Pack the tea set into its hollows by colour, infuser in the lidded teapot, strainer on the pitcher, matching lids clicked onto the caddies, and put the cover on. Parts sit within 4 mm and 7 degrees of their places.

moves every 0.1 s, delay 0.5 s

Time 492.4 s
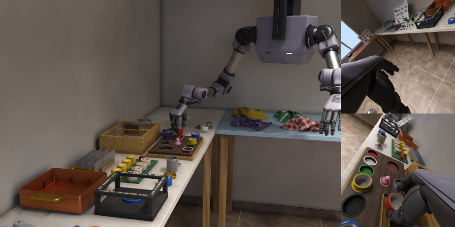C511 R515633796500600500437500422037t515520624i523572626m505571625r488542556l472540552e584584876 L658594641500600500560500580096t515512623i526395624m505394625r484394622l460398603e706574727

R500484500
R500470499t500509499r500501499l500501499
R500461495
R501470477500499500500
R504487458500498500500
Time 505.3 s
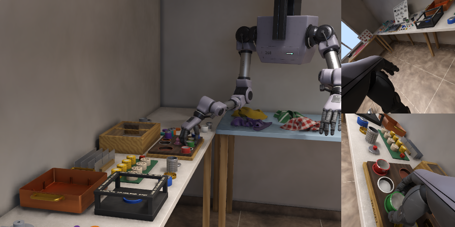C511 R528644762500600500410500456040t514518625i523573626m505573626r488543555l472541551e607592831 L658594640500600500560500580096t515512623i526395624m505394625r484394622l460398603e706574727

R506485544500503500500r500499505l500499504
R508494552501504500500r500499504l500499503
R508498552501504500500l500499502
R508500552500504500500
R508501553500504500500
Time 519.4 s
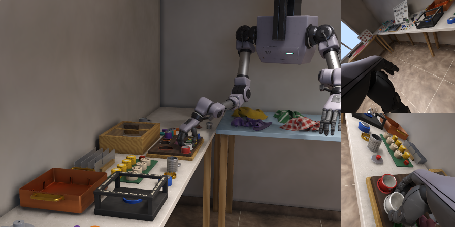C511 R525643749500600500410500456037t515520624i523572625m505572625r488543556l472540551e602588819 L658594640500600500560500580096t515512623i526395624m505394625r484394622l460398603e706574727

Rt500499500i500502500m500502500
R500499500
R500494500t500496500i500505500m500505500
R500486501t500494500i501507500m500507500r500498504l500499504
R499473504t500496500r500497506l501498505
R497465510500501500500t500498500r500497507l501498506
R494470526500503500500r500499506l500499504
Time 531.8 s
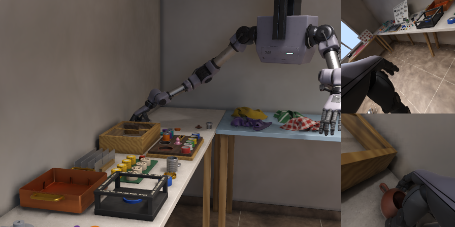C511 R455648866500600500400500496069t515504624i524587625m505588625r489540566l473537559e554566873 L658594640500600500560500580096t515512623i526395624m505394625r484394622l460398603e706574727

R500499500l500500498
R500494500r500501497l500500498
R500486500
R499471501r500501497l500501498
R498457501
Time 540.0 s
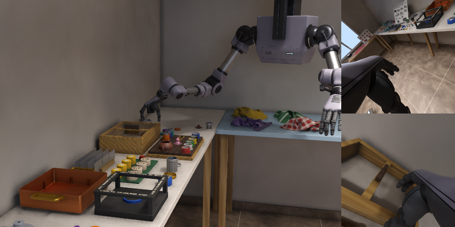C511 R473622811500600500406500535081t515499624i525595625m505595626r489540566l473538559e563579851 L658594640500600500560500580096t515512623i526395624m505394625r484394622l460398603e706574727

hold
R501500500 B499499499
B494492490
B485481475
B477471463
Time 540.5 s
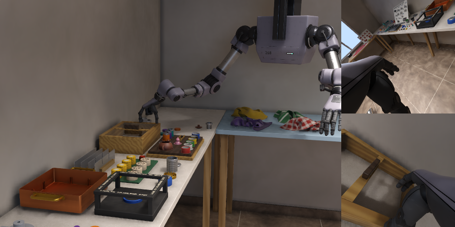C511 R471626815500600500407500537081t515499624i525595625m505595626r489540566l473538559e563578853 L658594640500600500560500580096t515512623i526395624m505394625r484394622l460398603e706574727

B475469460
B480475468
B490487484
hold
hold
hold
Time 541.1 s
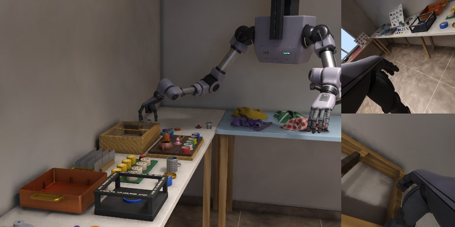C511 R468626846500600500411500545081t515499624i525595625m505595626r489540566l473538559e563579874 L638594654500600500567500574096t515512623i526395624m505394625r484394622l460398603e694574736

hold
hold
hold
R499501506500501500500t500502500i500498500m500499500
R496501515500502500500t500505500i499494500m500495500
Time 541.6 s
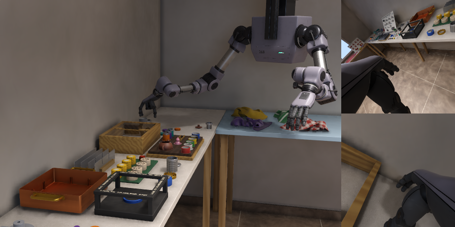C511 R468626854500600500412500548081t515499624i525595625m505595626r489540566l473538559e564579881 L633594658500600500569500572096t515512623i526395624m505394625r484394622l460398603e691574739

R493502528500505500500
R490503539500507500500t500502500i500499500m500499500
R488504548500508500500t500507500i500496500m500497499r500501499
R487503551500508500500t500501500i500499500m500499500r500501500
R487505553500509500500t500505500i500497500m500497500r500500499
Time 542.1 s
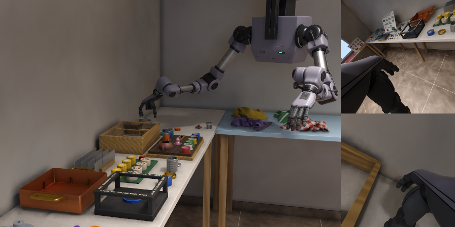C511 R468626856500600500413500548079t515500624i525594625m505594626r489540566l473538559e563578882 L633594658500600500569500572096t515512623i526395624m505394625r484394622l460398603e691574739

R487506553500509500500t500498500i500501500m500500501r500500501
R488510549501509500500
R490513543501508500500i500502500m500501500
R494514527500505500500
R497512514
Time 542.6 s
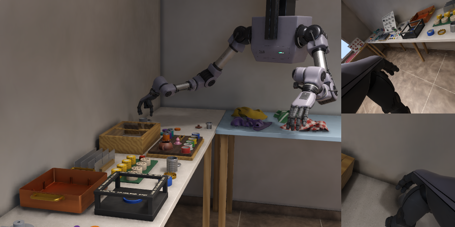C511 R462628878500600500419500559067t515506624i524588625m505589625r489540566l473538559e559572895 L633594659500600500569500572096t515512623i526395624m505394625r484394622l460398603e691574739

R499508505
hold
hold
hold
hold
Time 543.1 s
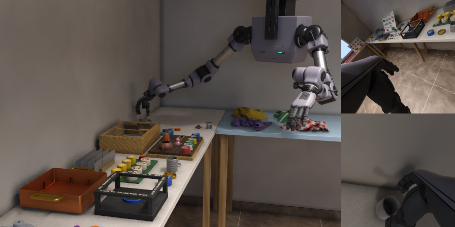C511 R457634899501600499428501569069t515505624i524589625m505589626r489540566l473538559e555568896 L633594659500600500569500572096t515512623i526395624m505394625r484394622l460398603e691574739

hold
R499500499
hold
R500500499
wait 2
R500508500t500501500i500498500m500498500
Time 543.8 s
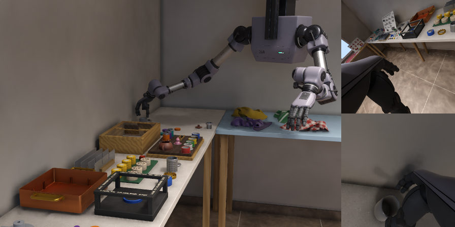C511 R457635899500600500427501569070t515505624i524589625m505589626r489540566l473538559e555568895 L633594659500600500569500572096t515512623i526395624m505394625r484394622l460398603e691574739

R501516500t500505500i499494500m500495500
R501519499t500508500i499491500m500492500
R500515499t500510500i499490500m500490500
R499508500t500511500i499490500m500489500
Rt500499500i500500501m500499500
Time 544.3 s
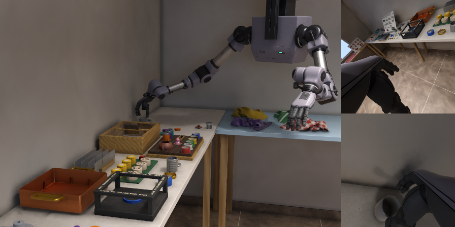C511 R457636899500600500427501569069t515505624i524589625m505589626r489540566l473538559e555568894 L633594659500600500569500572096t515512623i526395624m505394625r484394622l460398603e691574739

R501501501t501503500i500499500m500501499r500500499
Rt501508499i500497499m500499499r500500497l500500498
Rt501510499i500495499m500497499
Rr500500497l500500497
Rt500511499i499491499m500493499r500500497
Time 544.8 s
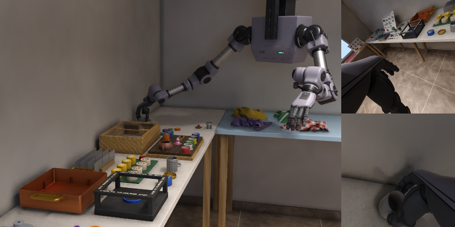C511 R457642899500600500427501569050t514513625i523578626m505578626r489540566l473538559e554569889 L633594659500600500569500572096t515512623i526395624m505394625r484394622l460398603e691574739

Rl500500498
R500496500m500494499r500500497l500500498
R500490500l500500498
R499478500500501501500t501512498i499493499r500501497l500501498
R499465500
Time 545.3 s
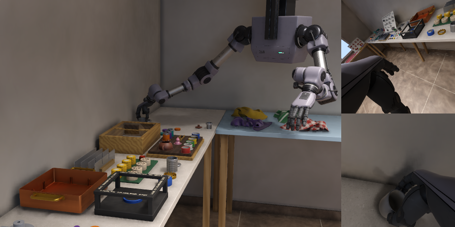C511 R457642899500600500427501569049t515514624i523579625m505578625r489540562l473538556e554569889 L633594659500600500569500572096t515512623i526395624m505394625r484394622l460398603e691574739

R499453501500500500500
R500446500r500501498l500501498
R503451489500497499500
R509465471500494499500
R514480455500491499500
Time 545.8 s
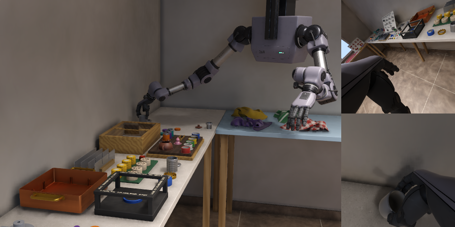C511 R457634899499600500428500570049t514514624i523578625m505577625r488541558l473538553e555568896 L633594658500600500569500572096t515512623i526395624m505394625r484394622l460398603e691574739

R516490449500490500500
R516495446499489500500
R516499447499489499500
R516500446500488499500
R516501446500489500500
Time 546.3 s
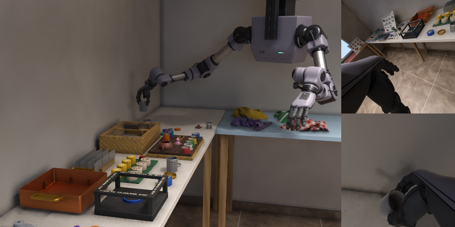C511 R461613889500600500423500564049t514514624i523578625m505577625r488542556l472539551e556563907 L633594659500600500569500572096t515512623i526395624m505394625r484394622l460398603e691574739

R516500447500489500500
R516500446499489500500
R516500446499489500500
R516500447500489500500
R516500447500489500500
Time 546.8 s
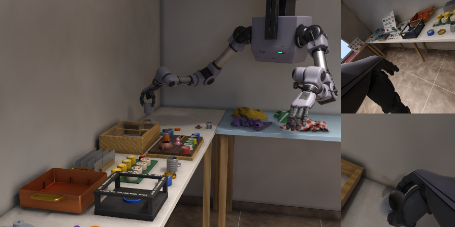C511 R469612861500600500412500547049t514514624i523578625m505577625r488542556l472539551e561574893 L633594659500600500569500572096t515512623i526395624m505394625r484394622l460398603e691574739

R516500447500489500500
R517500447500489500500t502512499r500501500l500501500
R517500448500489500500
R516500446499489500500
R516500446499489500500
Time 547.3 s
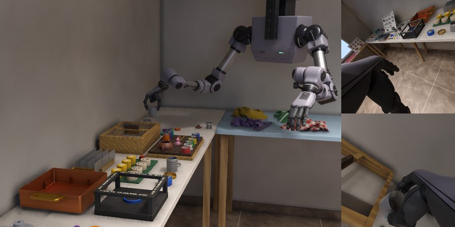C511 R477612833500600500404500529049t514514624i523578625m505577625r488542556l472539551e568582871 L633594659500600500569500572096t515512623i526395624m505394625r484394622l460398603e691574739

R516501446499489500500
R517501447500489500500
R516504448500489500500
R516509449500490500500
R513521459499492500500
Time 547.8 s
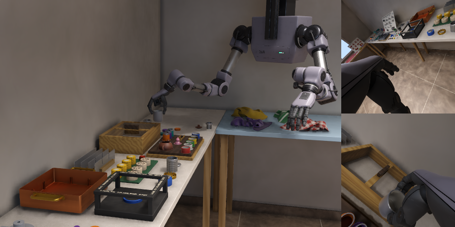C511 R487612802500600500400500507049t515514624i523578625m505577625r488543556l472540551e576583849 L633594659500600500569500572096t515512623i526395624m505394625r484394622l460398603e691574739

R507536477499495500500
R502542493
R501537500
R500528501
R499521501
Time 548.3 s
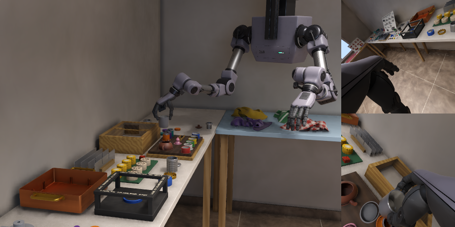C511 R495619778500600500401500490049t515514624i523578625m505577625r488543556l472540551e582579832 L633594658500600500569500572096t515512623i526395624m505394625r484394622l460398603e691574739

R499515501
R500511501
R500508500
R500506500
R499503500
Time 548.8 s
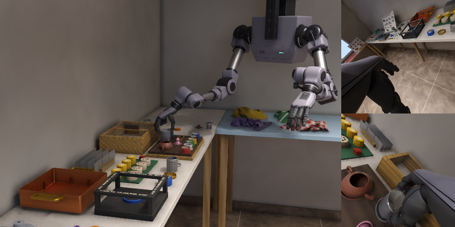C511 R495634777500600500401500489049t515514624i523578625m505577625r488543556l472540551e582579832 L633594659500600500569500572096t515512623i526395624m505394625r484394622l460398603e691574739

hold
hold
hold
R500500501t500506500i500497500m500497500
R500501501t500501500i500499500m500499500
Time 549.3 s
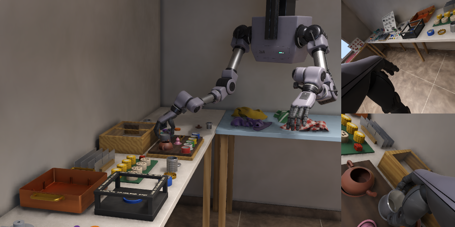C511 R495638777500600500401500489049t515514624i523578625m505577625r488543556l472540551e581579832 L633594659500600500569500572096t515512623i526395624m505394625r484394622l460398603e691574739

R500501501t500499500i500501500m500501500
hold
Rt500499500i500501500m500501500
R500499501t500499500i500501500m500502500
R500493500t500495500i500505500m500505500
R500485501t500495500i501506500m500507500r500498504l500499504
R502472503500501500500m500506500r500497507l501498505
R506464509500502500500t500499500l501498506
